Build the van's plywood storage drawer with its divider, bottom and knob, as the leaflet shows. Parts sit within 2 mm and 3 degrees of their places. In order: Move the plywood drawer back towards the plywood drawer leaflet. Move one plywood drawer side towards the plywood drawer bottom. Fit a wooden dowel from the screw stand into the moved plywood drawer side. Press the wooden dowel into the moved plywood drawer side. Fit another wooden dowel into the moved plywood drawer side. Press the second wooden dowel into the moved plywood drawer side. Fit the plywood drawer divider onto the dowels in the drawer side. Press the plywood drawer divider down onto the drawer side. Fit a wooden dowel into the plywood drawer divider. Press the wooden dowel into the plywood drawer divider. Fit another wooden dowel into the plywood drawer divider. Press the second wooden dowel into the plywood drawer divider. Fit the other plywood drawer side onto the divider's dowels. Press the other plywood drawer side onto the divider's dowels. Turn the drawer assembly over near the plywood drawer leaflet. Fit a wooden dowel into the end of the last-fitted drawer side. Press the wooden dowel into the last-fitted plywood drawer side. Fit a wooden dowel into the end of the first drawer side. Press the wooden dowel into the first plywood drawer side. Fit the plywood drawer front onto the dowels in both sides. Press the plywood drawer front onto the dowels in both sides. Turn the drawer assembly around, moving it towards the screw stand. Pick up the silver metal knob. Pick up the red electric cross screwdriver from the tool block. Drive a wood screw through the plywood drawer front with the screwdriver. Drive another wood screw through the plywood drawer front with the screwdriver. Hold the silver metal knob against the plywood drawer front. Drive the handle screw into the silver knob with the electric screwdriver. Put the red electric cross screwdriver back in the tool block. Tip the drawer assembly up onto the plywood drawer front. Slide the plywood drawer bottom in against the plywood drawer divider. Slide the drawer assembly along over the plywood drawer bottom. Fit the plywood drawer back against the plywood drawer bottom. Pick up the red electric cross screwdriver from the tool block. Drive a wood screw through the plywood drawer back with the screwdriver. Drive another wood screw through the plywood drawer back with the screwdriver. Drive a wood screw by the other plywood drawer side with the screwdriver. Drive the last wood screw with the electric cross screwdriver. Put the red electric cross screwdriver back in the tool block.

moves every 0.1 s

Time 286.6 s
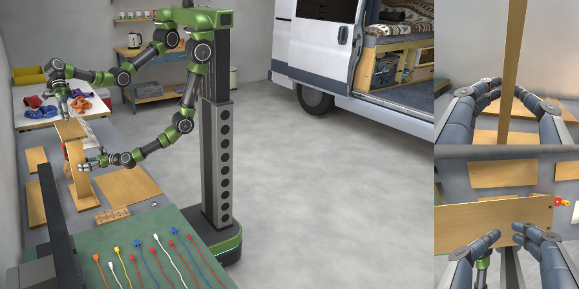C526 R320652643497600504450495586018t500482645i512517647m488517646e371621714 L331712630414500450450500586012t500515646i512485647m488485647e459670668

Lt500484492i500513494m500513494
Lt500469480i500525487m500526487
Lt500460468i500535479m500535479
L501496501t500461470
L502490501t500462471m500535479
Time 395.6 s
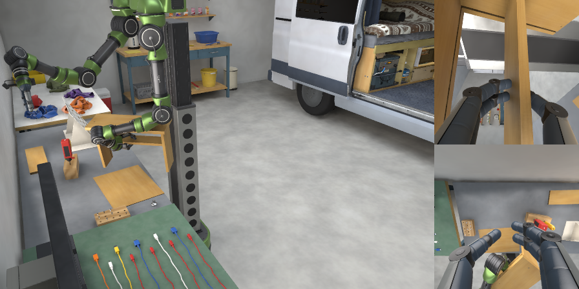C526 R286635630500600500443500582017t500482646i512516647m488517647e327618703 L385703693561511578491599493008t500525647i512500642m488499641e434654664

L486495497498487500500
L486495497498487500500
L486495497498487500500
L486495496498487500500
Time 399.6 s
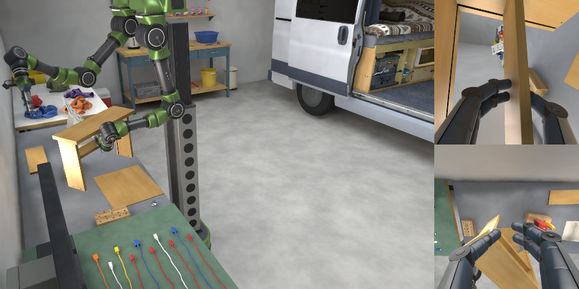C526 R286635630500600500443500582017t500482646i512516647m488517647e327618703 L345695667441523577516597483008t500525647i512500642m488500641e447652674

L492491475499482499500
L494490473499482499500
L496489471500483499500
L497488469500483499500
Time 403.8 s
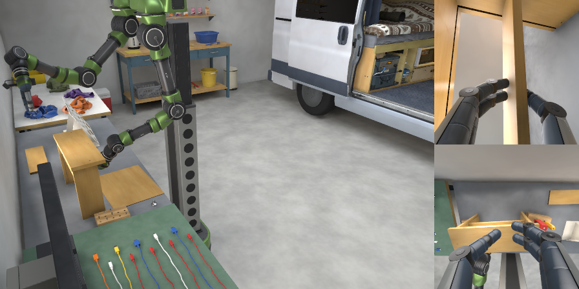C526 R286635630500600500443500582017t500482646i512516647m488517647e327618703 L326717635403524492524597503011t500524647i512496643m488496642e449652671

Lt500503500i500498500m500498500
Lt500504500i500497500m500497500
Lt500510499i500480502m500481503
Lt500513499i500468503m500469504
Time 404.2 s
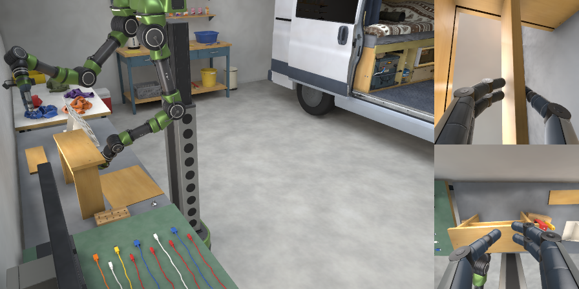C526 R286635630500600500443500582017t500482646i512516647m488517647e327618703 L326717635403525492525597503029t500531647i512485644m488485644e448652671

Lt500508499i500474502m500474503
Lt500502499i500487501m500487501
hold
Lm500500501
L502500501
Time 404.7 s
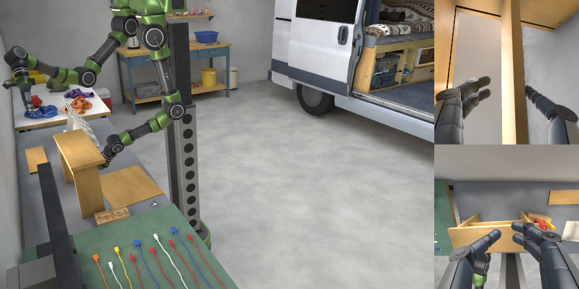C526 R286635630500600500443500582017t500482646i512516647m488517647e327618703 L326717635403525492525597503052t500535645i512466646m488466646e448652671

L509501502
L519502502
L529502503
L536502504
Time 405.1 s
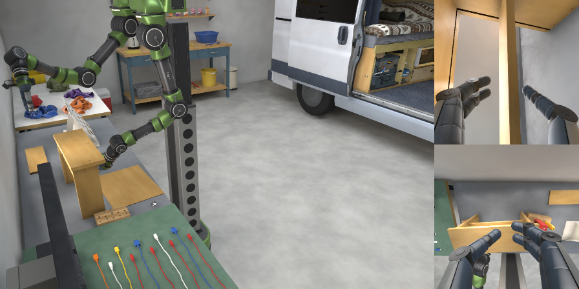C526 R286635630500600500443500582017t500482646i512516647m488517647e327618703 L330718635403525492525597503052t500535645i512466646m488466647e452651674

L539501503499502499500
L539500501497505497500
L531498494493512491500
L523498487489519486500
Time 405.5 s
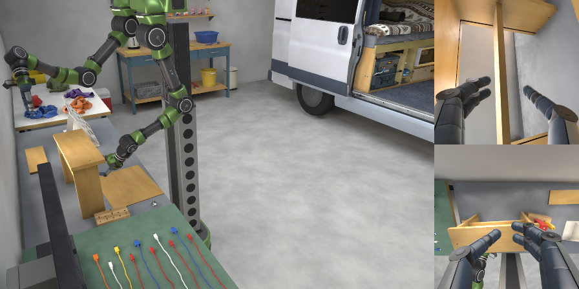C526 R286635630500600500443500582017t500482646i512516647m488517647e327618703 L345719635404529497529596498052t500535645i512466646m488466647e457648682

L522499477487522481500
L529501468487522478500
L539503458487520476500
L548504452488517475500
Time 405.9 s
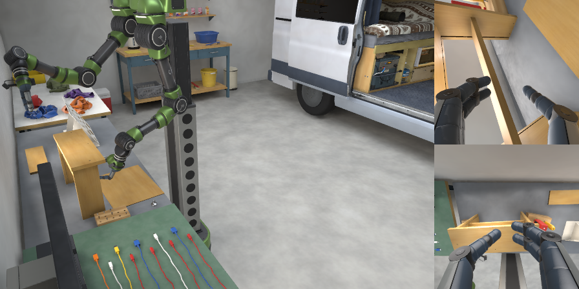C526 R286635630500600500443500582017t500482646i512516647m488517647e327618703 L355720626416552515547584474052t500535645i512466646m488466647e448650684

L555504449490515476500
L559503449492514477500
L561503451492517479500
L562502452491520480500
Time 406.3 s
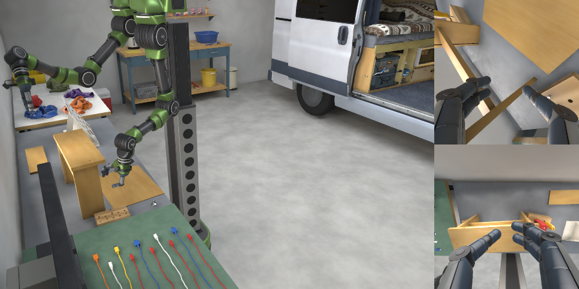C526 R286635630500600500443500582017t500482646i512516647m488517647e327618703 L375722608437574523561565455052t500535645i512466646m488466647e437653680

L560501450487520480500
L557499448483519479500
L553495448480518478500
L549489449480517476500
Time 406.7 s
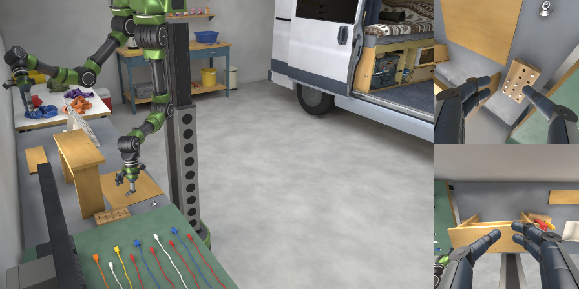C526 R286635630500600500443500582017t500482646i512516647m488517647e327618703 L396722590462590520560541431052t500535645i512466646m488466647e432654673

L545483453481517475500
L540479458482516476500
L532480467486513480500
L523483477490509485500
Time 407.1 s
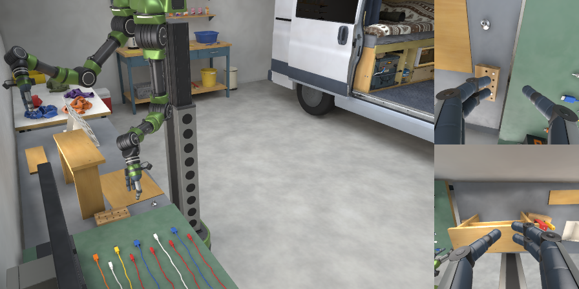C526 R286635630500600500443500582017t500482646i512516647m488517647e327618703 L411716575491599505552509415052t500535645i512466646m488466647e431654670

L513489487494505490500
L506494494496503495500
hold
hold
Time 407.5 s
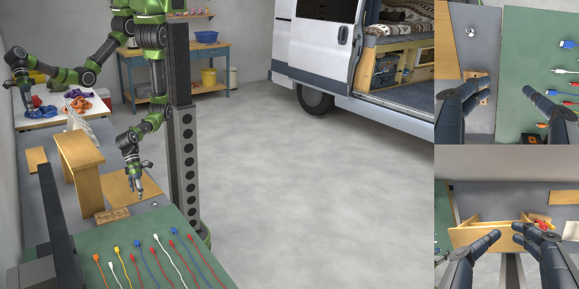C526 R286635630500600500443500582017t500482646i512516647m488517647e327618703 L415714571500600500548500413052t500535645i512466646m488466647e431654669

hold
hold
B495494500
B486483500
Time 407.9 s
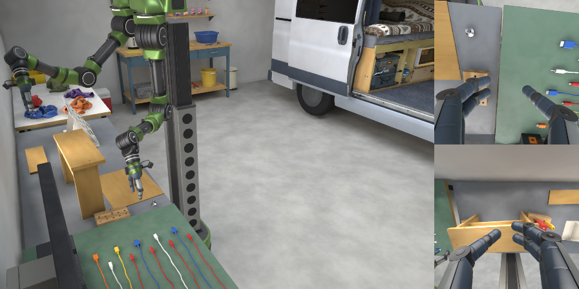C526 R286635630500600500443500582017t500482646i512516647m488517647e327618704 L415714571500600500548500412052t500535645i512466646m488466647e431654671

B477472500
B470464499
B465458499
B463455499
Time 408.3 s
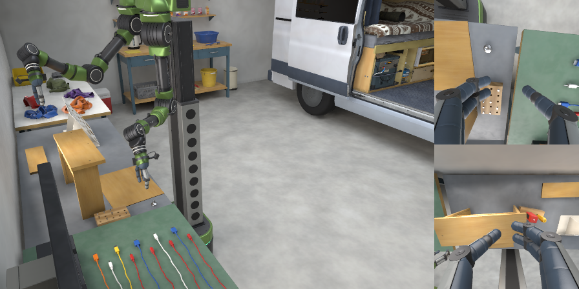C526 R290635655500600499444500583017t500482646i512516647m488517647e331619724 L419713595500600500548500412052t500535645i512466646m488466647e435654690

B464457500
B468462500
B475471500
B484481499
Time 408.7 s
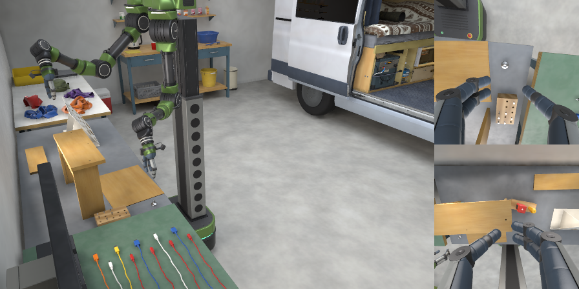C526 R294635674500600499443501582017t500482646i512516647m488517647e335618745 L423713614500600499548499412052t500535645i512466646m488466647e439654711

B494492499
hold
hold
hold
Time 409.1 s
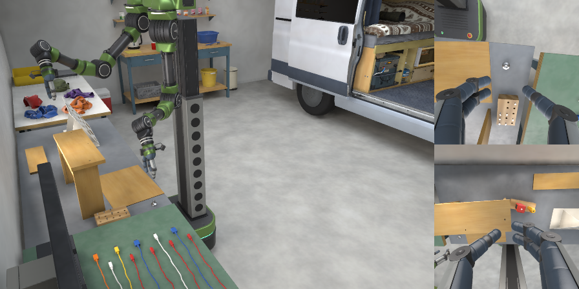C526 R294635674500600500444500583017t500482646i512516647m488517647e335618748 L422714615500600500548500412052t500535645i512466646m488466647e439654713

hold
hold
hold
hold
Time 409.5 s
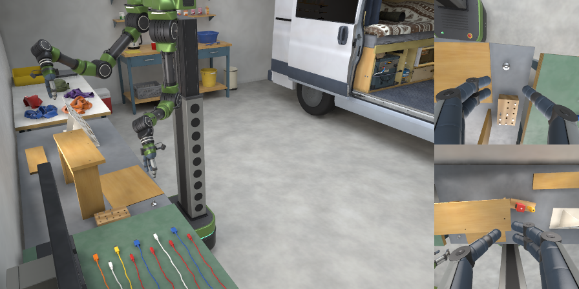C526 R294635675500600500444500583017t500482646i512516647m488517647e335618748 L423713615500600500548500412052t500535645i512466646m488466647e439654714

hold
hold
hold
hold
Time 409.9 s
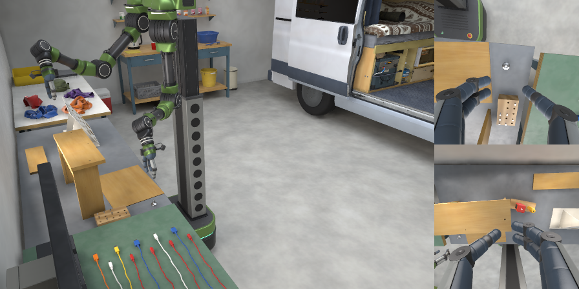C526 R294635674500600500444500583017t500482646i512516647m488517647e335618748 L423714615500600500548500412052t500535645i512466646m488466647e439654713

hold
R501500503 L501500502
R501506502e499506499 L500506502e500508499
R500515501e499515499 L500515501e500517498
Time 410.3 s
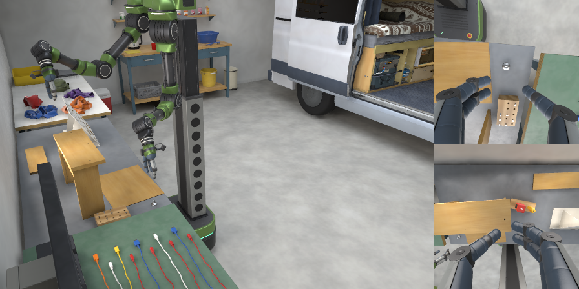C526 R294636675500600500444500583017t500482646i512516647m488517647e335619748 L423714615500600500548500412052t500535645i512466646m488466647e439655714

R500525501e499523500 L500525501e500524499
R500530501e500527501 L500530500e500526499
R500530502e500527501 L500530501e500526499
R501528502e500526500 L501527501e500526499
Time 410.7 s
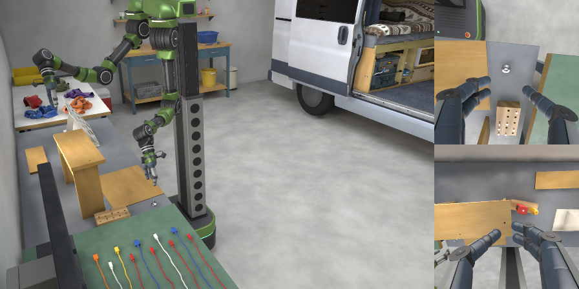C526 R294647675500600500444500583017t500482646i512516647m488517647e336628748 L422726615500600500548500412052t500535645i512466646m488466647e439663713

R501525502e499525500 L501525502e500526499
R501521502e499524499 L501521502e500526499
R501513502e498518498 L500513501e500522499
L500505501
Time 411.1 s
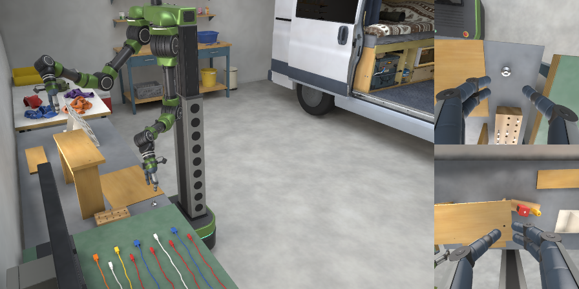C526 R294654675500600500444500583017t500482646i512516647m488517647e336636748 L423732615500600500548500412052t500535645i512466646m488466647e439672713

hold
hold
hold
L500512501t500495500i500505500m500505500
L499525501t500492500i500508500m500507500
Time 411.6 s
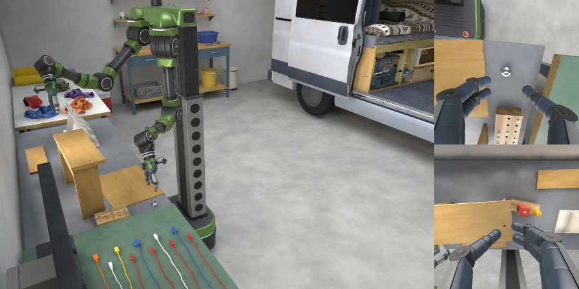C526 R294654675500600500444500583017t500482646i512516647m488517647e335637748 L423733615500600500548500412052t500535645i512466646m488466647e439673713

L499531501t500488498i500509499m500509498
R500500501 L499528500t500498500i500502500m500503500
L499518500t500496500i500504500m500505500
L500509501t500499501i500501501m500501501
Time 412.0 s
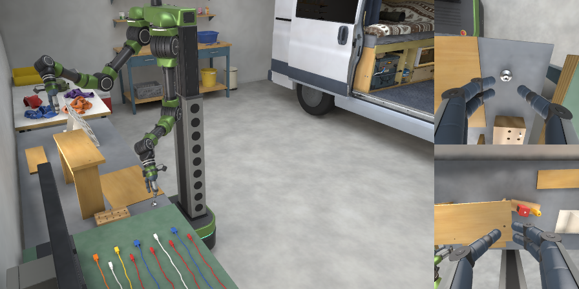C526 R294654675500600500444500583017t500482646i512516647m488517647e335637748 L422744615500600500548500412036t500527645i512473646m488474646e439673712

Lt500481494i500515497m500514496
Lt500499500i500502500m500502500
Lt500490497i500509498m500510498
Lt500508503i500496502m500495502
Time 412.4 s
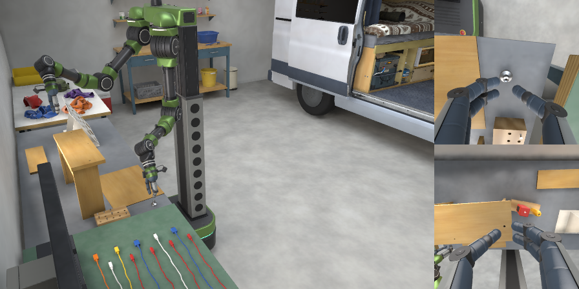C526 R294654675500600500444500583017t500482646i512516647m488517647e335637748 L422744615500600500548500412020t500518643i512480645m488481645e439673712

Lm500496501
hold
Li500498500
L500501501
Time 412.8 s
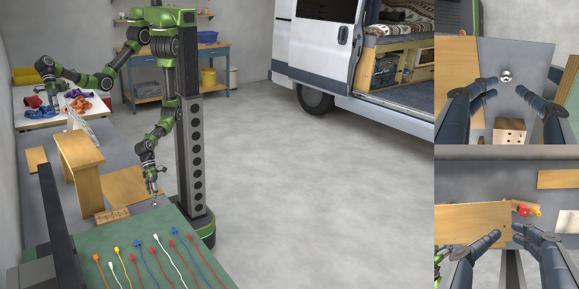C526 R294654675500600500444500583017t500482646i512516647m488517647e335637748 L422744615500600500548500412029t500524645i512478647m488478646e439673712

L500509501
L500518501500499500500
L500522501
L501521501
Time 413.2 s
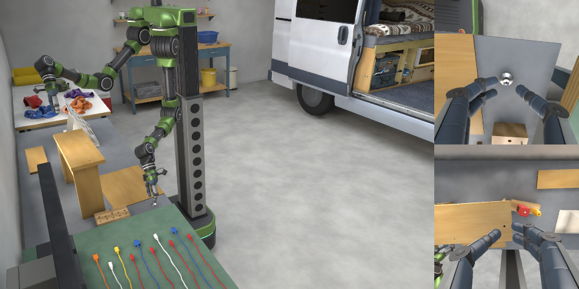C526 R294654675500600500444500583017t500482646i512516647m488517647e335637748 L422750615500600500549500413029t500524646i512477646m488477646e439674711

L501517500
L500514501500500500500
L500508501
hold
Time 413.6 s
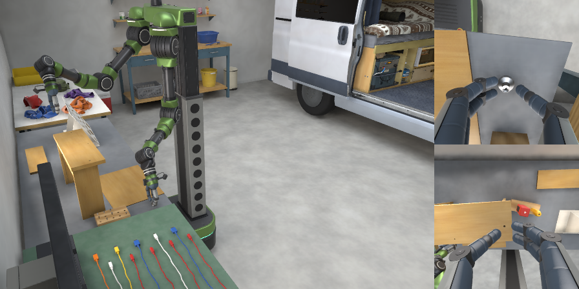C526 R294654675500600500444500583017t500482646i512516647m488517647e335637748 L422755615500600500549500413029t500524646i512477646m488477646e438674709

hold
hold
Rt500496500i500504500m500504500 Lt500496500i500504500m500504500
Rt500488500i500513500m500512500 Lt500495500i500505500
Rt500485500i500515500m500515500 Lt500495500m500504500
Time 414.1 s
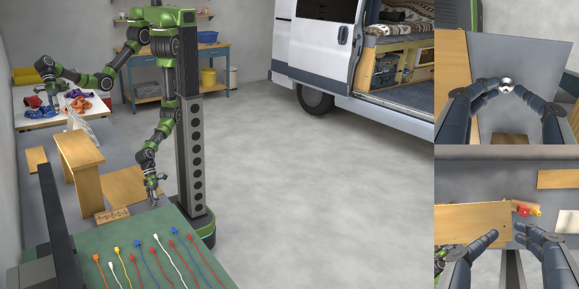C526 R294654675500600500444500583031t500475646i512523647m488523647e335637748 L422755615500600500549500413023t500520646i512481647m488480646e438674709

Rt500489500 Lt500495500i500505500m500504500
Rm500506500 Lt500495500i500505500m500504500
Lt500495500i500505500m500504500
Lt500495500i500505500m500504500
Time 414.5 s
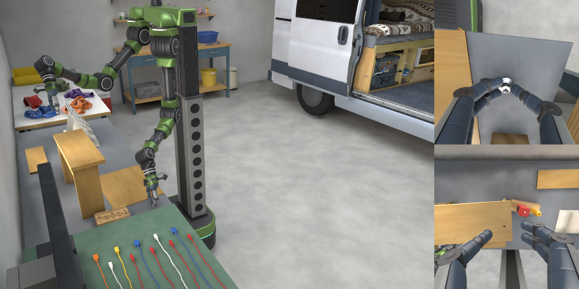C526 R294654675500600500444500583047t500467646i512532647m488532647e335637748 L422755615500600500549500413012t500515646i512486647m488485646e438674709

Lt500495500i500505500m500504500
Lt500495500i500505500m500504500
Lt500500499i500505500m500499500
Lt500501500i500505500
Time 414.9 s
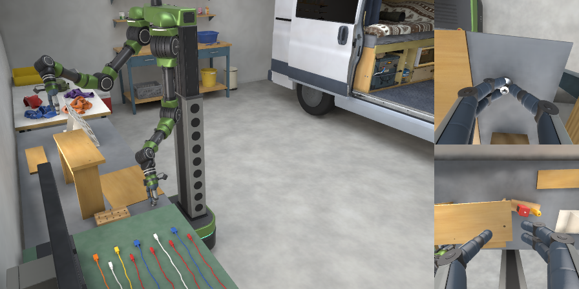C526 R294654675500600500444500583048t500467646i512532647m488532647e335637748 L422755615500600500549500413007t500513646i512491647m488486647e438674709

Li500506500
Lt500493498i500503498m500505499
Lt500488495i500505496m500509497
R502500503499501499500 L500498501t500486494i500507496m500512496
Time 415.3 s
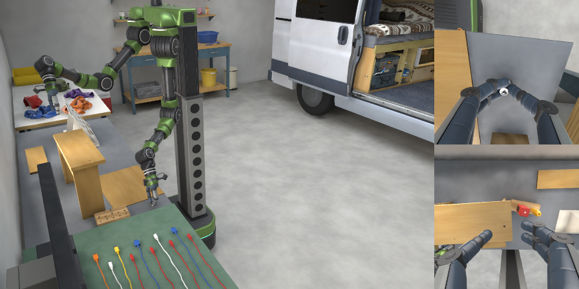C526 R294654675500600500444500583048t500467646i512532647m488532647e335637748 L422755615500600500549500413002t500509645i512496645m488486647e438674709

R506506510497503495500 L500493501t500492497i500503499m500509497
R511514519493507490500 L500485501i500501500m500510497
R518523530489512484500 L499475504501500500500m500511496
R524531539486515479500 L496468509503500501500
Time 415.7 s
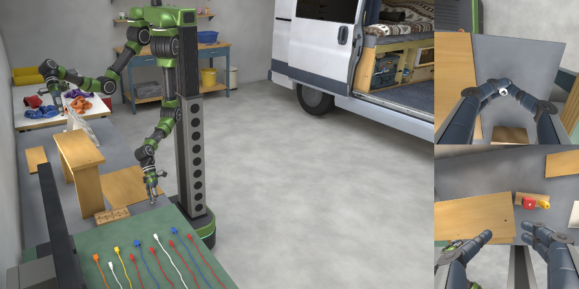C526 R299660681513599490453515587048t500467646i512532647m488532647e337644755 L422750615500600501549501413001t500509645i512496645m488485647e438674710

R528535543485517475500 L486469523508501504500
R530536545484518474500 L475475538514501507500
R530537544483518474500 L467480551519502509500t500492496i500502499m500512495
R530538544483518474500 L462481557522502510500t500490496i500503499m500513495
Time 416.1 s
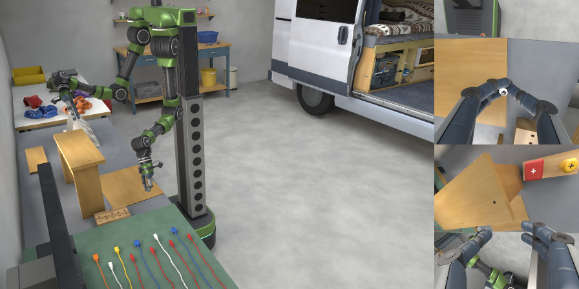C526 R309673696537586466482543588048t500467646i512532647m488532647e348662776 L413741629492598517547519414001t500509644i512496645m488485647e440673714

R530538544483518474500 L460482560524502511500t500490495i500504498m500514494
R531538544484518474500 L460482561524502511500
R531538544484518474500 L460482561524502511500
R531539544484518474500 L460482561524502511500
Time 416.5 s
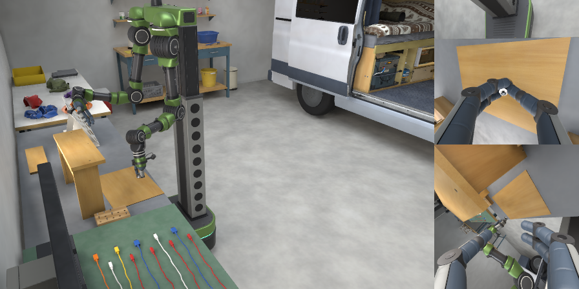C526 R320686710551563441517560578048t500467646i512532647m488532647e368672795 L398735650481588544540548422000t500509644i512497645m488486647e442673716

R531539544483518474500 L460482561525502512500
R532539543483518474500 L460482561525502512500t500490496i500502499m500515494
R532539543484518474500 L459483561525502511500
R532539542484518475500 L459483561524502511500
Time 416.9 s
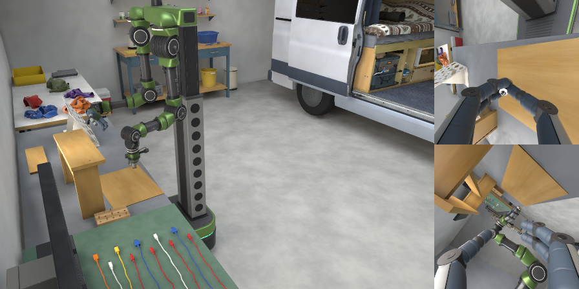C526 R331699725550532419553563557048t500467646i512532647m488532647e390673806 L383728672472569567530573438001t500509644i512496645m488486647e444673716

R532538541484517475500 L459483561524501511500
R531536538485516477500 L460483561524501511500
R526529532488513481500 L460483562525501511500
R519522523491510486500 L460483562524501511500
